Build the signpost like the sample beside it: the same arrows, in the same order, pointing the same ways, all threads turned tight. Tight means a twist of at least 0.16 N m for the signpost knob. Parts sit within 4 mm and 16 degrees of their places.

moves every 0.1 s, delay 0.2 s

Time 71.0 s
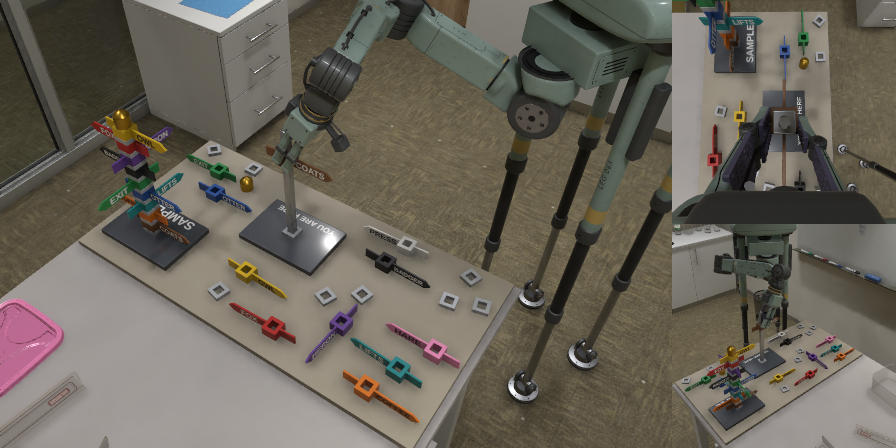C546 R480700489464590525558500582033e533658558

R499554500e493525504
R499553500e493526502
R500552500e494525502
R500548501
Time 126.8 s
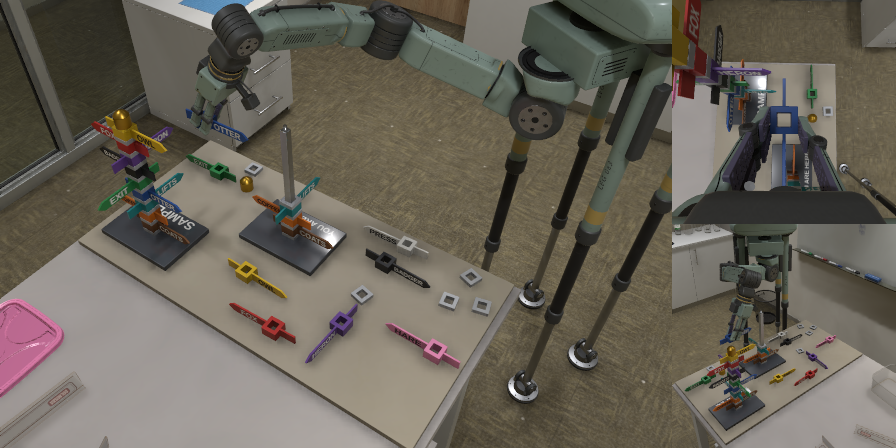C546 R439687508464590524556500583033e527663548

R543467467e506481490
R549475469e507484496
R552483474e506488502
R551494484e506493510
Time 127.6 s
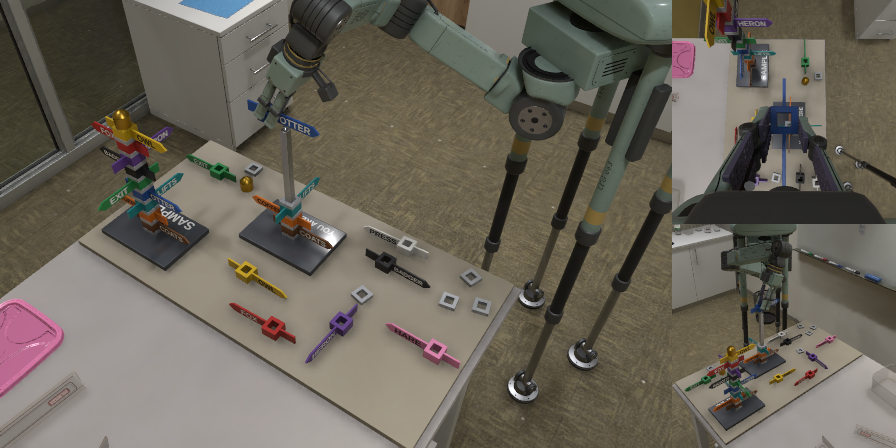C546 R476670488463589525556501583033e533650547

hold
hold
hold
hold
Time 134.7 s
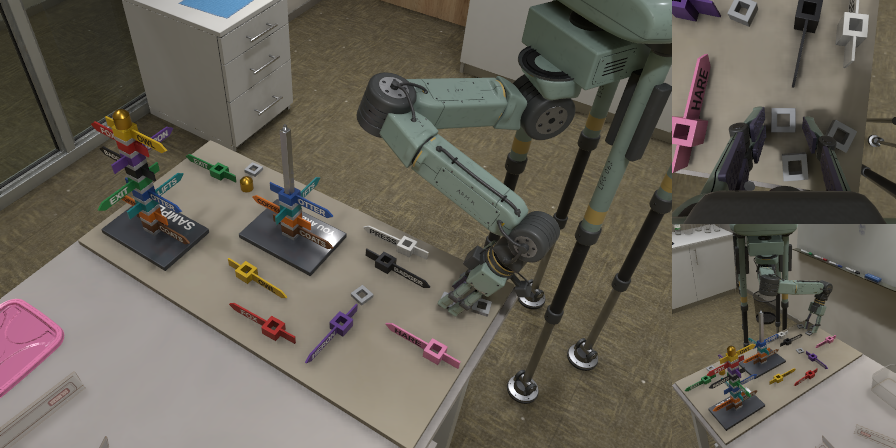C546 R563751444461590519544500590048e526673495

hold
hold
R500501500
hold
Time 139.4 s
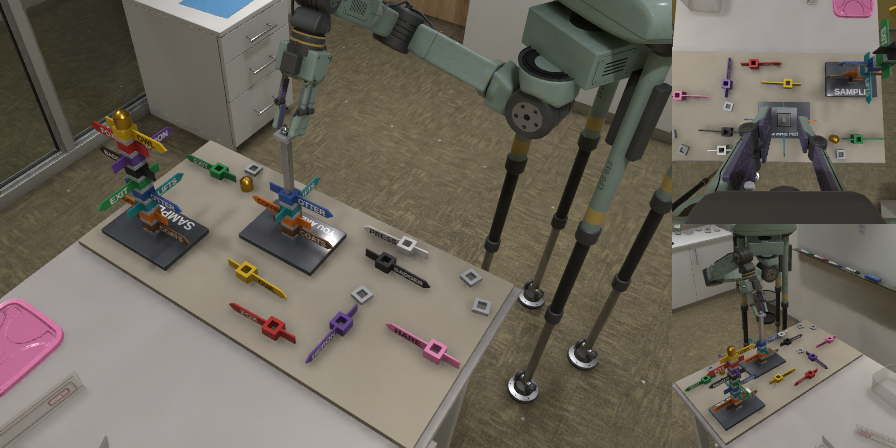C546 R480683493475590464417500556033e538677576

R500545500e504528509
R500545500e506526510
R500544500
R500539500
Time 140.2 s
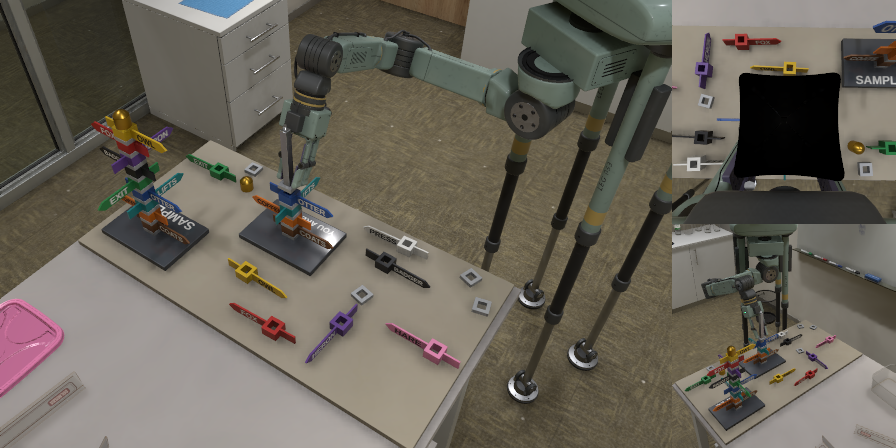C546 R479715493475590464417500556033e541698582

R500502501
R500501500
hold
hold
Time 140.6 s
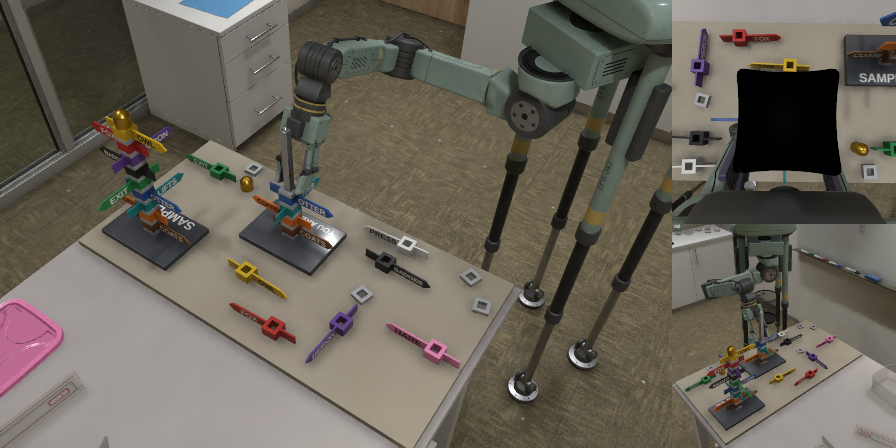C546 R479717493475590464417500556048e541699583

hold
R502489503
R507480508
R520480516
R527491523e519500520
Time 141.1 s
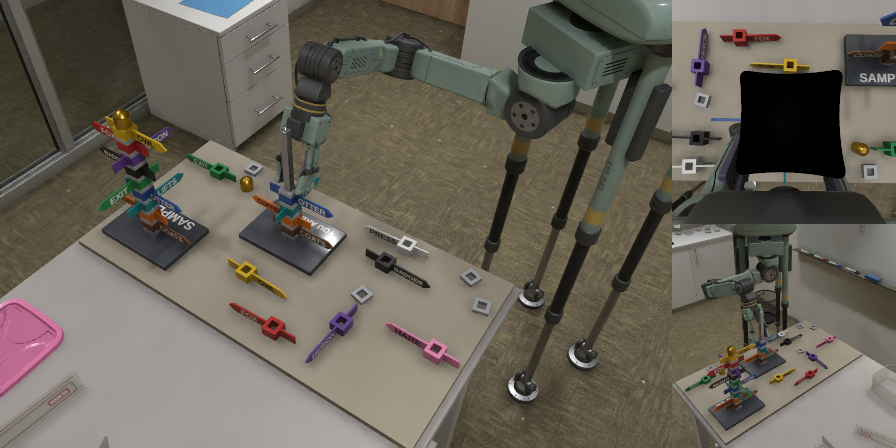C546 R480716493476590464417500556048e541699583

R509506529500504500500e522507522
R483517534500510500500e515510513
R461515534500520499500e505504504
R451506530500530499500e496492497
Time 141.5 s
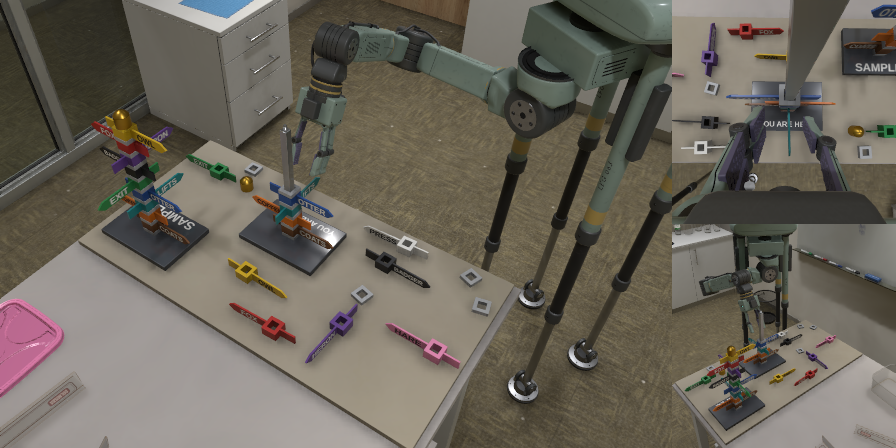C546 R487711500475590464418499557048e548698590

R448500528500537500500e491484493
R448500527500540501500e488483489
R450503527500540501500e485484486
R451507528501541501500
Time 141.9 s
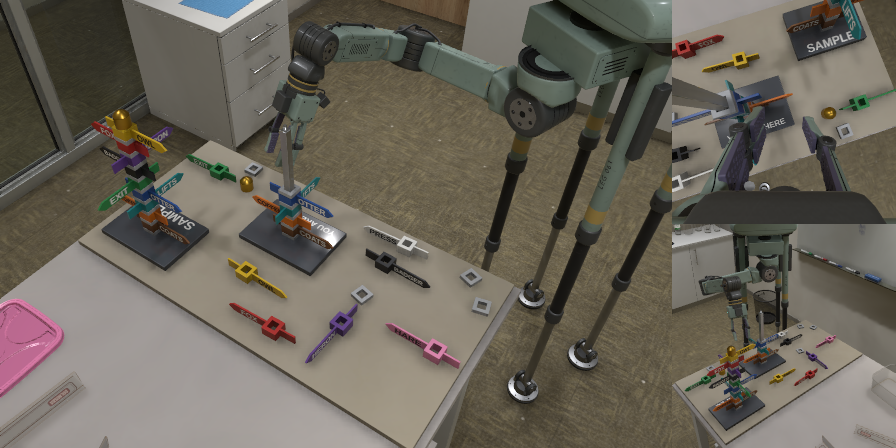C546 R469716515464590476446501584048e548697590

R453514530501542500500
R455518530500542501500
R461528531500540501500e481502476
R467534530501536501500e484504477
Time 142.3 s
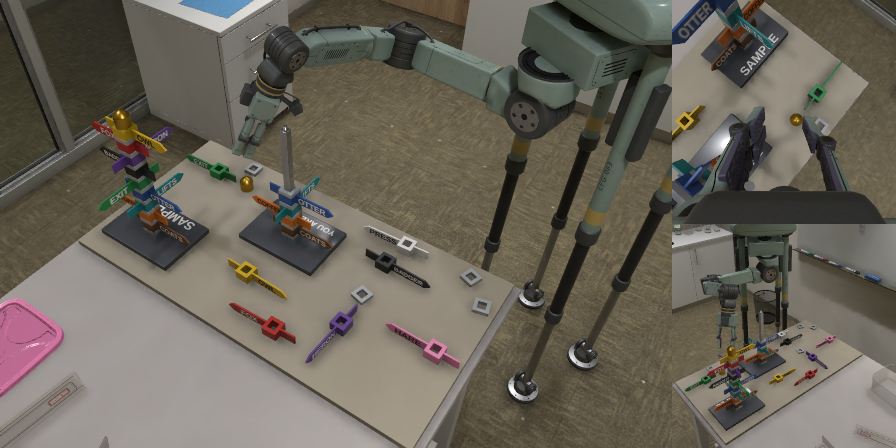C546 R449718527457590500499500600048e541692583

R473538527501528501500
R480538521501519501500
R488533515500510501500
R494523508
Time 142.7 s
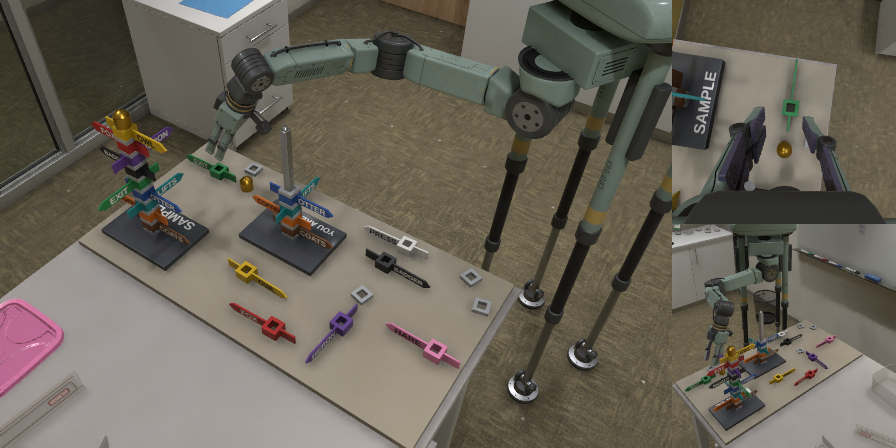C546 R435731539462590520547500588048e534694573

R498513504
hold
hold
hold
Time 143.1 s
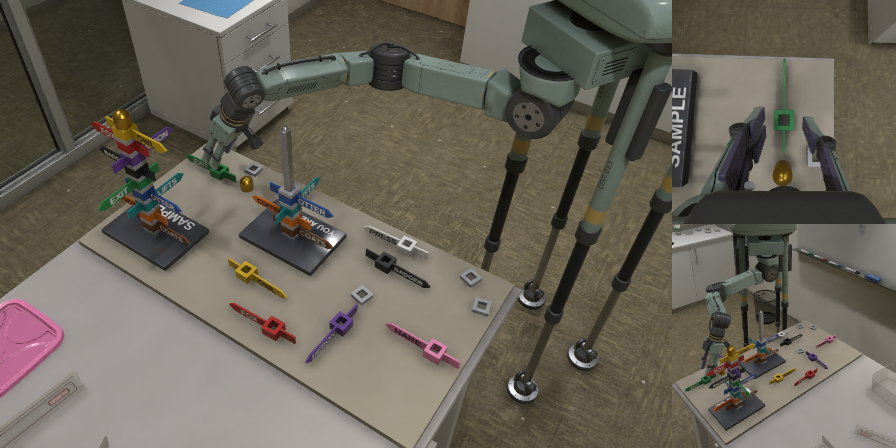C546 R432741544463590524554500584048e533699572

R499500499
hold
hold
hold
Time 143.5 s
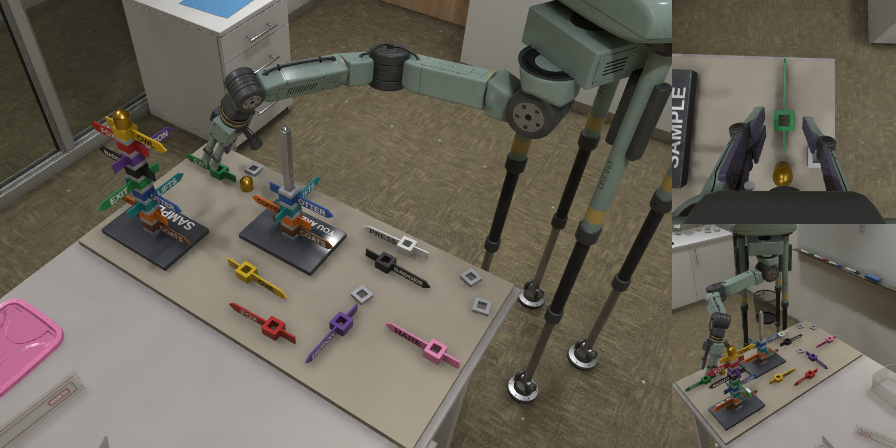C546 R432742543463590524554500584048e533699572

R500511500500501500500
R500521500e501509500
R500526500e502510501
R501522501
R501515500
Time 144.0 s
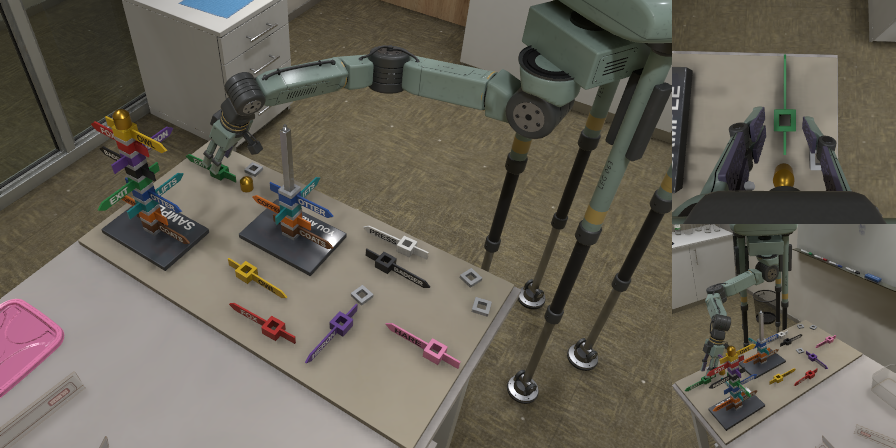C546 R432744543463590524555500584048e533701571

R500508500500500500476
R500503500
R500502500
hold
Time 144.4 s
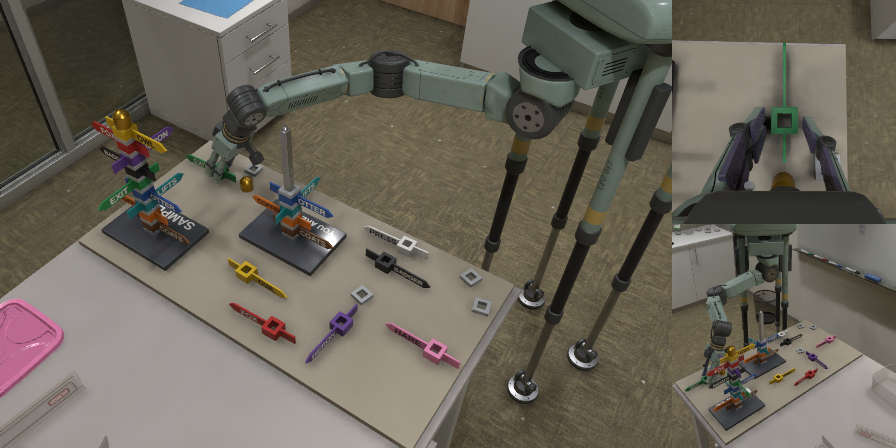C546 R432752543463590524555500583046e534704572

hold
hold
hold
hold
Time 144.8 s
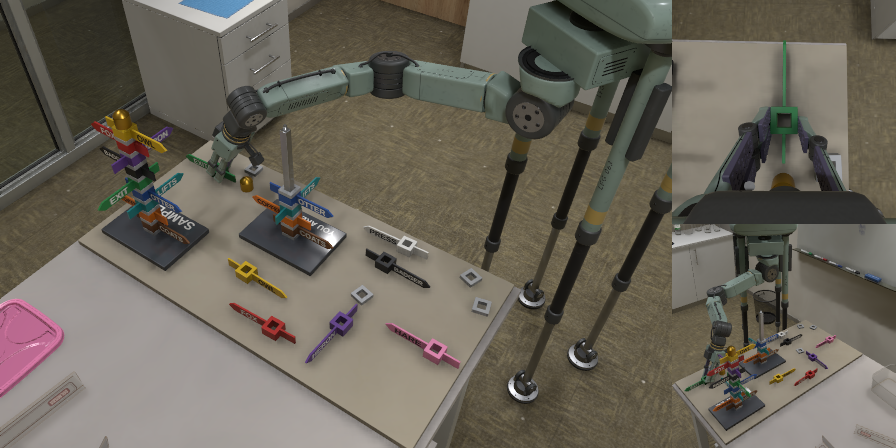C546 R432753543463590524555500583033e534705572

hold
R502489499
R504476497
R508460494e499479503
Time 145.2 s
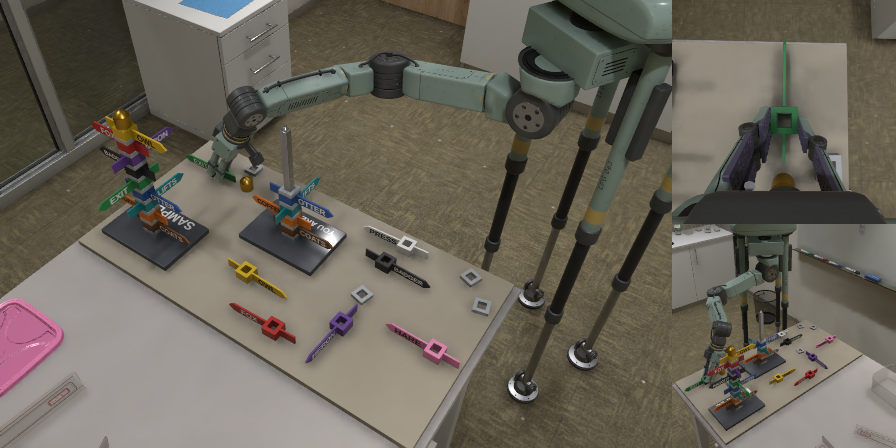C546 R432753543463590524555500583033e534705572

R511451491500499500500e500474504
R515443488501494500500e502472506
R517441487500487499500e506474509
R518441485500479499500e509476512
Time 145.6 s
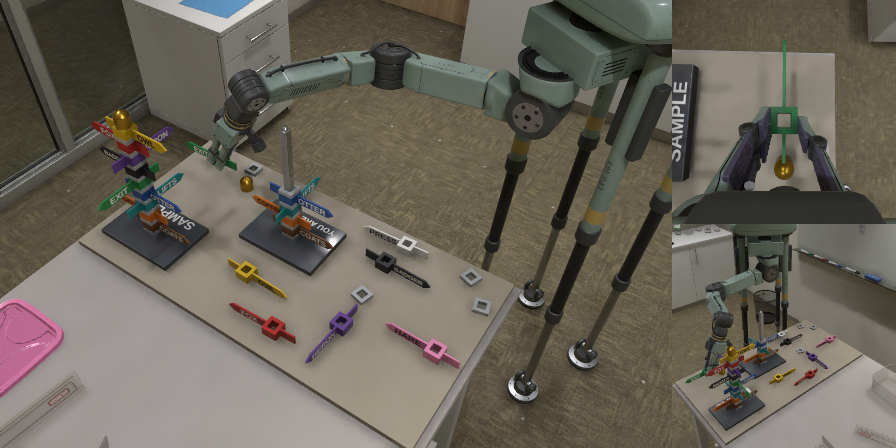C546 R435738541463590524555501584033e534698573

R518443485500473499500e509477512
R518444483500468500500e510478512
R519444483500466500500e511479511
R519448483500466500500e506482505
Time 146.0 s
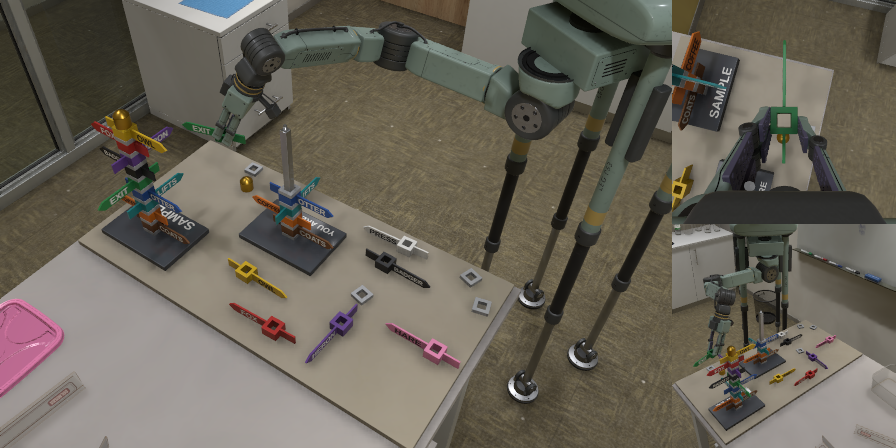C546 R442715535458590514531500595033e537688577

R519445481500466500500e504480501
R520446479500466500500e500481496
R522450476500465500500e498481492
R525457470500466500500e496484490
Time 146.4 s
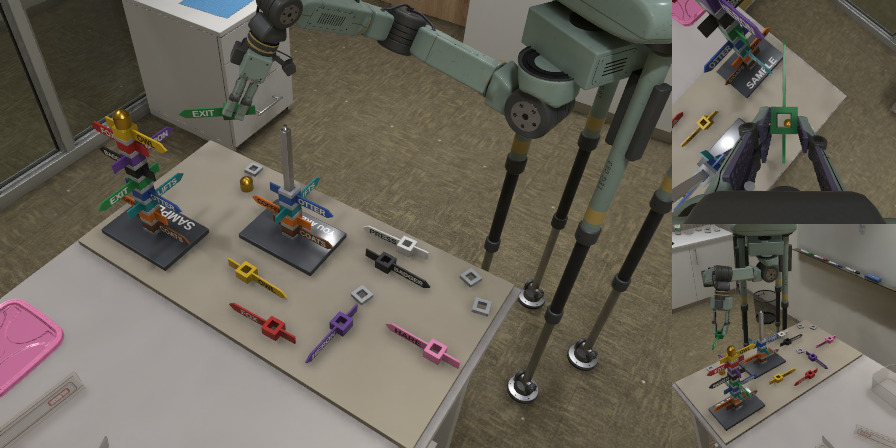C546 R450692528457590493484500599033e540679580

R530464463500466500500e494488488
R535476458500469500500e494493489
R537488456500474499500e499490494
R536496457500481499500e501491497
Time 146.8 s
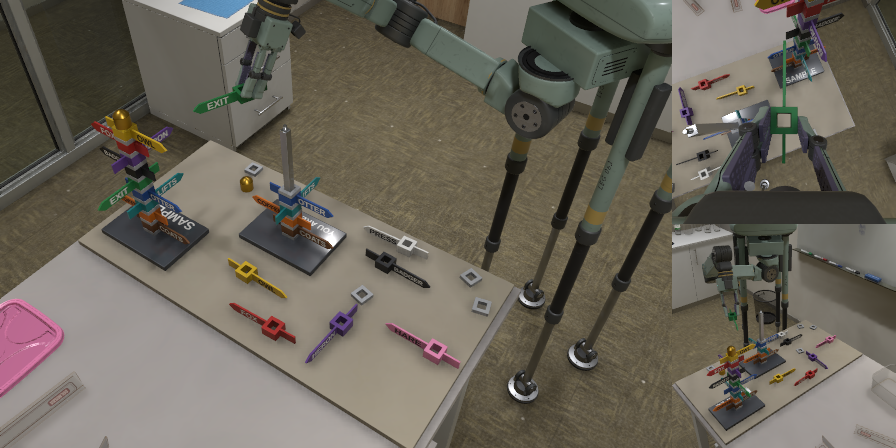C546 R460674516465590474439499579033e539673577

R533499463499488499500e500496498
R526502471499494499500e498500497
R518502480
R510501489500499500500
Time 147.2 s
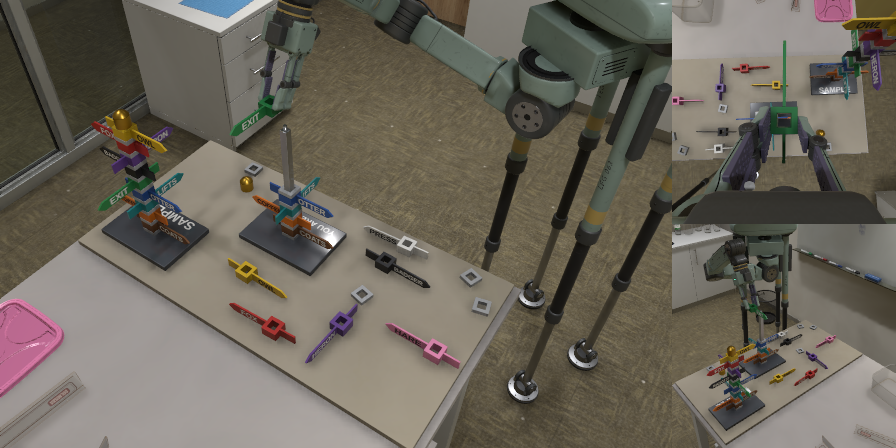C546 R473671500473590466420499560033e538670575

hold
R500500499
hold
hold
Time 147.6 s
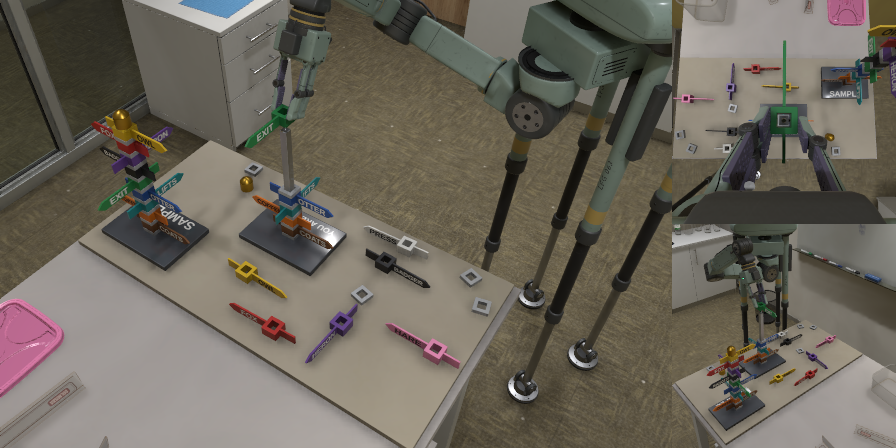C546 R479671493475590464418500557033e538670574

hold
hold
R500507500
R500513500
R499516500
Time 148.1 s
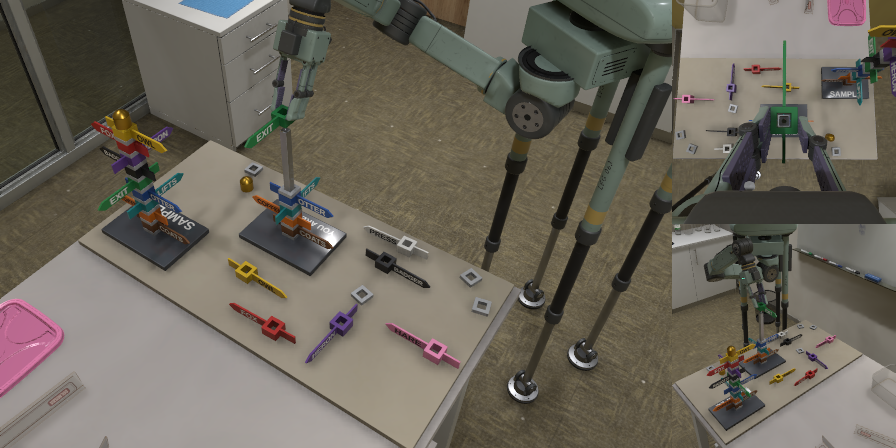C546 R479671493475590464418500557033e538670574

R500516501
R500519501
R500524500e502514507
R499535500e503518509
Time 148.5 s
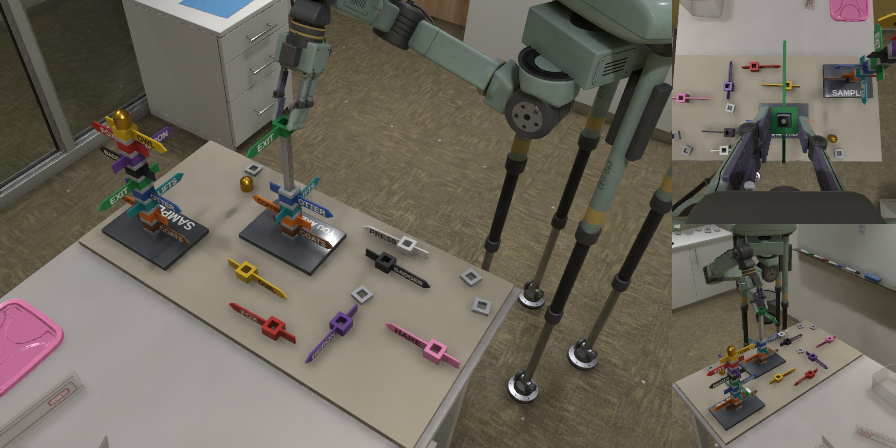C546 R479677493475590464418500557033e538674575

R500543500e504527512
R500550500e503532510
R500552500e504532509
R500549500e505529509
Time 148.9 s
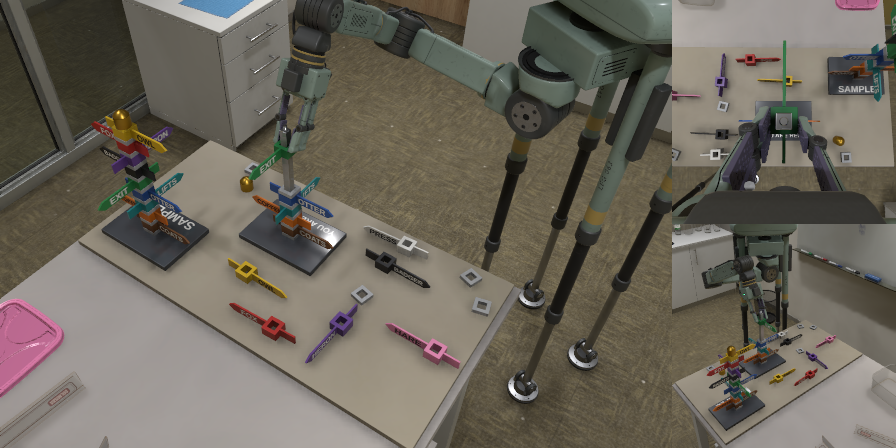C546 R479693493475590464418500557033e539682579

R500541500e505524506
R500528500e503516503
R500516499500500500515e502509502
R500507500
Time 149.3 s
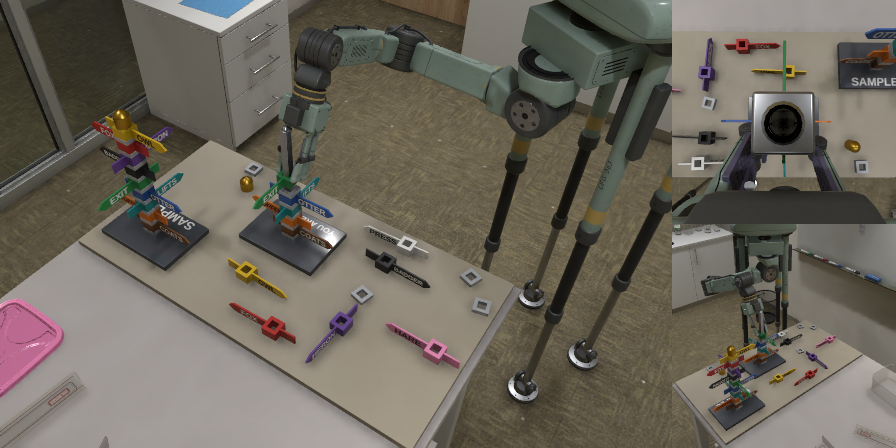C546 R479711493475590464418500557033e541694582

hold
R500500501
R500500500
hold
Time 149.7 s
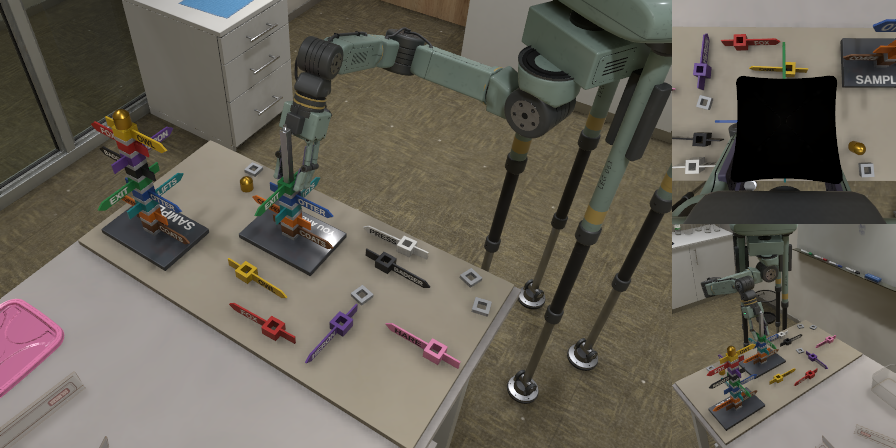C546 R479714493475590464418500557048e541696583

hold
R502490504
R505480509
R511476522
R517481535
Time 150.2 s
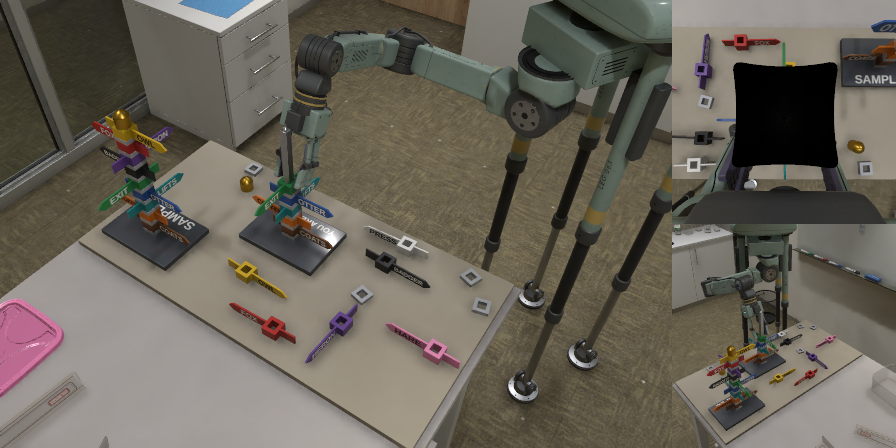C546 R480712494475590464418500557048e541696583

R519498547e532508531
R517516551e538521533
R509531553e538528528
R498536550500499499500e534530521
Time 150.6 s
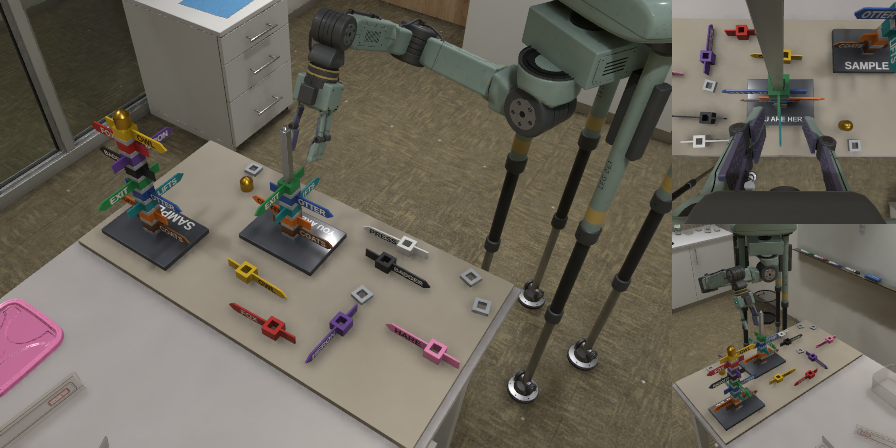C546 R486706506474590464418499557048e549695591

R482538544
R469537538500498499500
R459533533
R454529531501499500500e488505491
